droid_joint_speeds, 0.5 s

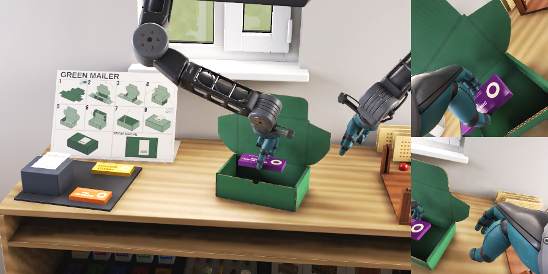R joints -64 72 -52 114 83 56 -19, -54 -278 204, 3 37 -93, 100 -7 0, 40, tips 15 20 124, 24 74 125, 6 74 125, -10 40 66. L joints -36 5 -73 80 -76 -78 88, -27 -48 117, 3 24 -97, -100 8 -1, 51, tips 15 -14 125, 24 -80 125, 6 -79 125, -10 -43 56. Torso joints 696. Base. Camera -1631 -410 867, 88 30 -38, 32 -95 1

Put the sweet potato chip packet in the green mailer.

[0.00, 0.00, 0.00, 0.00, 0.00, 0.00, 0.00, 0.59, 0.000, 0.000, 0.000, 0.000, 0.000, 0.000, 0.000, 0.000, 0.000, 0.000, 0.000, 0.000, 0.38, -0.28, -0.12, -0.88, 0.20, 0.14, 0.50, 0.63, 0.000, 0.000, 0.000, 0.000, 0.000, 0.000, 0.000, 0.000, 0.000, 0.000, 0.000, 0.000, -0.001, 0.000, 0.000, 0.000]
